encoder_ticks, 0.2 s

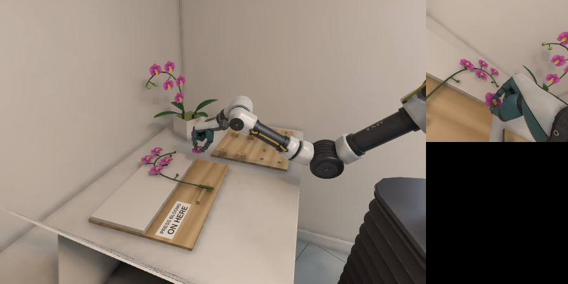R joints 37 17 85 5 -69 13, 646 -382 899, 21 -6 -98, 94 -26 22, 4, tips 15 32 124, 15 60 126, 7 44 69, -10 41 61, -22 40 56. Torso joints 305. Base. Camera 522 398 1333, 8 -88 -46, -99 -10 2
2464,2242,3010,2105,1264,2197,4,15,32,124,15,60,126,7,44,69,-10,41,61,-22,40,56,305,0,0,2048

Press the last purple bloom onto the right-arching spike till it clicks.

2460,2247,3015,2110,1264,2199,0,15,38,124,16,53,124,7,44,69,-10,41,61,-21,40,56,306,17,17,2096
